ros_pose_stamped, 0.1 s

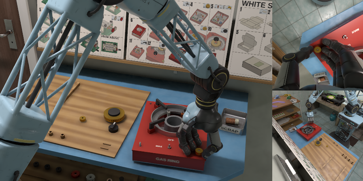R 593 -326 87, 0 0 -100, 40 91 0, 27, tips 0 -26 176, 30 23 178, 0 24 178, -30 23 178. Camera -261 -446 857, 78 31 -55, 37 -93 0
pose: {position: {x: 0.5933, y: -0.3263, z: 0.0868}, orientation: {x: -0.206, y: -0.978, z: -0.001, w: 0.002}}
gripper: {position: 0.0265}
thumb: {thumb_x: 0.0000, thumb_y: -0.0261, thumb_z: 0.1757}
index: {index_x: 0.0303, index_y: 0.0233, index_z: 0.1783}
middle: {middle_x: 0.0000, middle_y: 0.0237, middle_z: 0.1780}
ring: {ring_x: -0.0303, ring_y: 0.0233, ring_z: 0.1781}

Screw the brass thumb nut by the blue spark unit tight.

pose: {position: {x: 0.5932, y: -0.3262, z: 0.0871}, orientation: {x: -0.154, y: -0.988, z: -0.001, w: 0.003}}
gripper: {position: 0.0196}
thumb: {thumb_x: 0.0000, thumb_y: -0.0231, thumb_z: 0.1758}
index: {index_x: 0.0303, index_y: 0.0200, index_z: 0.1783}
middle: {middle_x: 0.0000, middle_y: 0.0209, middle_z: 0.1780}
ring: {ring_x: -0.0303, ring_y: 0.0202, ring_z: 0.1781}
